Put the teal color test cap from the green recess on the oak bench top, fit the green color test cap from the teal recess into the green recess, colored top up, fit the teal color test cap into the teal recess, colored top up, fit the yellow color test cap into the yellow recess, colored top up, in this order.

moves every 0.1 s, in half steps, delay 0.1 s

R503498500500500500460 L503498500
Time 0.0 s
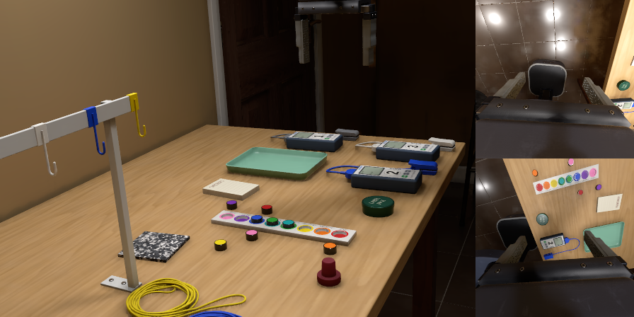C518 R541541493500600500421500561110e615477519 L613546406500600500421500561110e689483425

R500506497500510500460
R497516495500526500460
R489534491500536500500
R481548487500538500460
R479558483500538500460
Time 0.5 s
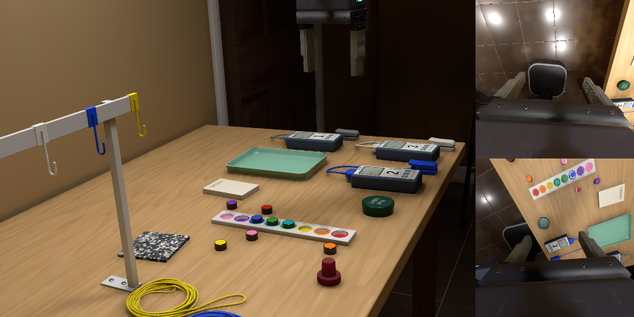C518 R539546492500600500434500575082e613477518 L613546406500600500421500561110e689483425

R477560482500538500460
R476562483501540502472
R476562483500540503500
R477560482498538501500
R477562484500538500500
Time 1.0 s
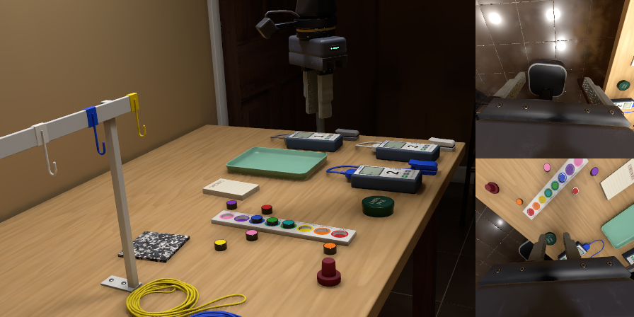C518 R532562487500600500464500593033e605481511 L613546406500600500421500561110e689483425

R476564483500538500500
R475562481500538503500
R476562480500540503500
R477562482500540500500
R476562483500538500500
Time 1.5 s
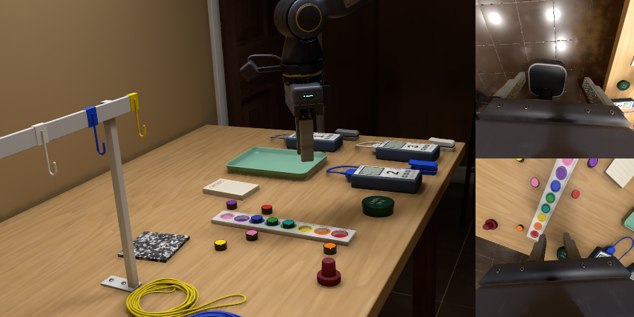C518 R525580482500600500499500600033e596488502 L613546406500600500421500561110e689483425

R476560483498538501500
R476560483500538503500
R479558483501538502500
R482546485500538500500
R489534491498538501500
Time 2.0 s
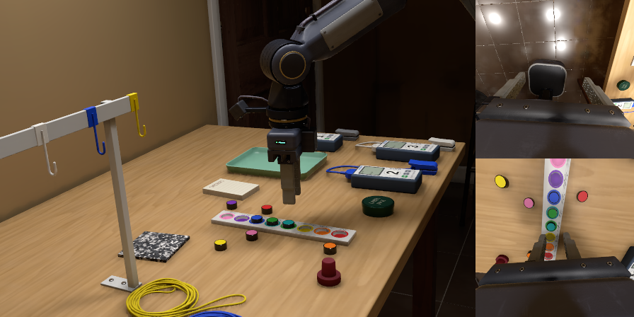C518 R518596477501600500534499594033e586499494 L613546406500600500421500561110e689483425

R492524496500528503500
R499520498500514500500
R502512499500504500500
hold
hold
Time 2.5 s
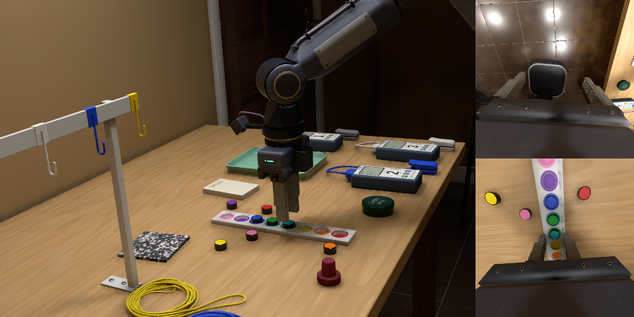C518 R517602476500600500550500587033e583504490 L613546406500600500421500561110e689483425

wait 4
R506496501
hold
R503496500
hold
hold
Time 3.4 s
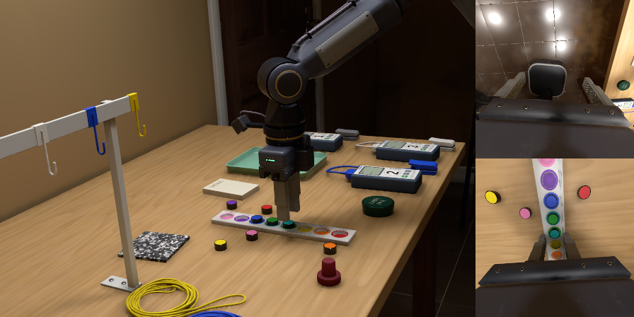C518 R517602476500600500549500587033e584503491 L613546406500600500421500561110e689483425

R501506502
R501514502
R501518502
R503514500
R504508499
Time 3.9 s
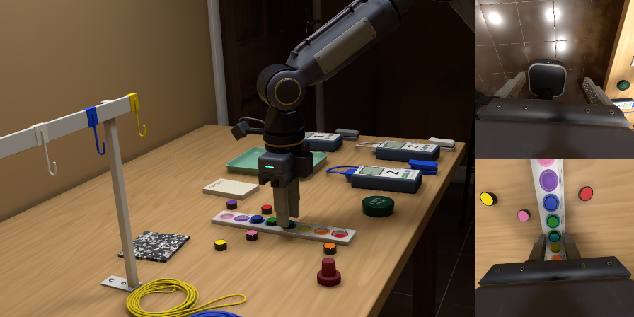C518 R517605477500600500549500587033e583505490 L613546406500600500421500561110e689483425

R504504499
R502502499
hold
hold
R503498500500500500468
hold
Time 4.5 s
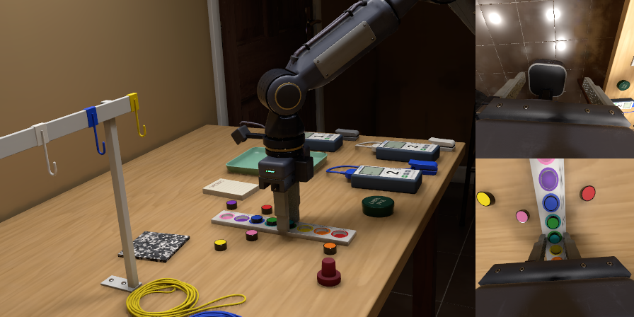C518 R517606476500600500549500587033e582506490 L613546406500600500421500561110e689483425

hold
R503496500
hold
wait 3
R503488500
R502476503
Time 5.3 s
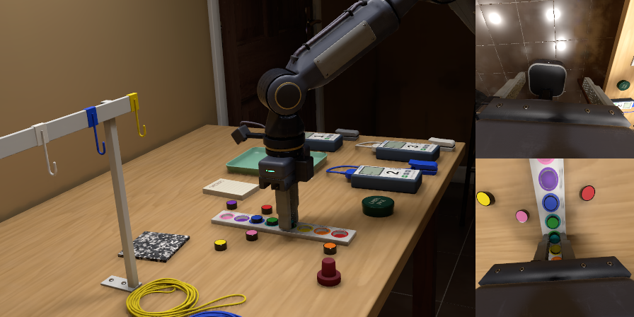C518 R517606477500600500549500587020e582506490 L613546406500600500421500561110e689483425

R506470515
R512474531
R518482553
R520494567
R517510559
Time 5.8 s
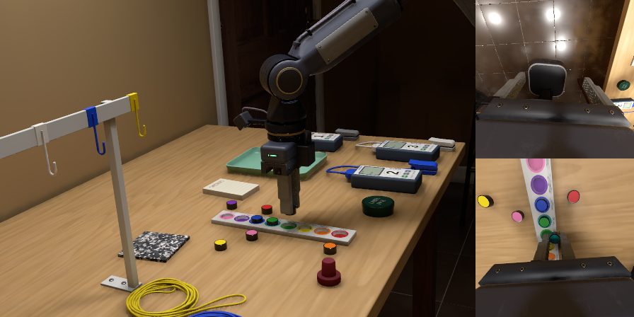C518 R519601483500600500549500587020e585501494 L613546406500600500421500561110e689483425

R514522544
R508526521
R506524508
R503516500
R503508500
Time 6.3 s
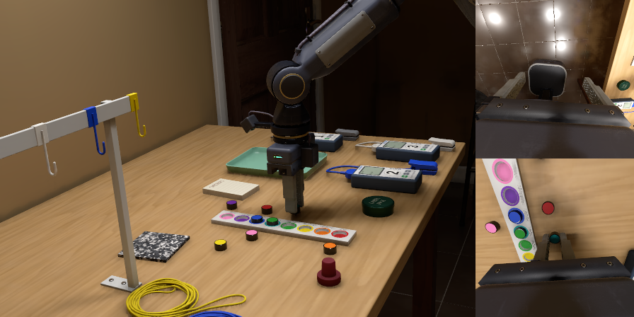C518 R521606492500600500549500587020e584501498 L613546406500600500421500561110e689483425

hold
R503500500
hold
hold
R503500500500500500513
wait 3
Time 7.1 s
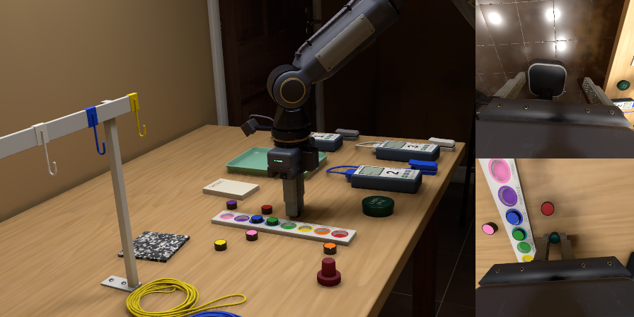C518 R521607492500600500549500587020e584501498 L613546406500600500421500561110e689483425

hold
hold
R502490499
R502478499
R495466493
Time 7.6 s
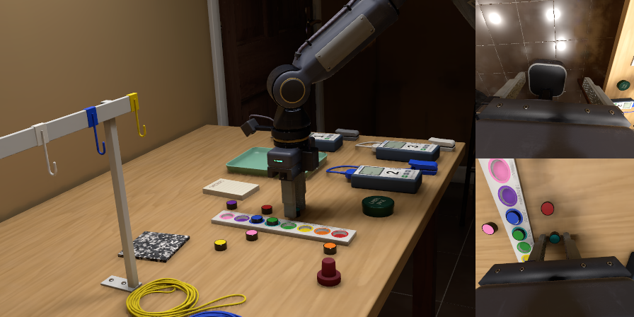C518 R521607492500600500549500587033e584501498 L613546406500600500421500561110e689483425

R486458483
R471464469
R458482454
R457498449
R468504461
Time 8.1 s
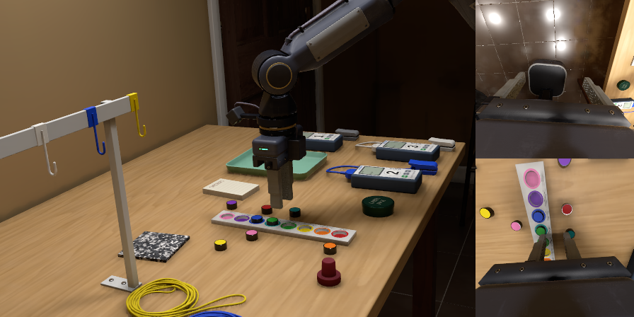C518 R514600484501600500549500587033e583503495 L613546406500600500421500561110e689483425

R482504478
R494506492
R499506498
hold
hold
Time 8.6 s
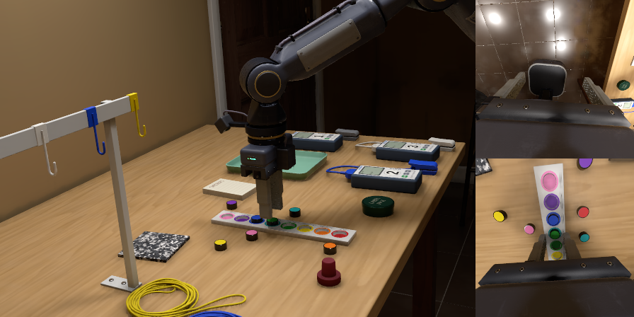C518 R510602480500600500549500587033e580509492 L613546406500600500421500561110e689483425

hold
R504506499
R506514501
R506516501
R503512500
R502508499
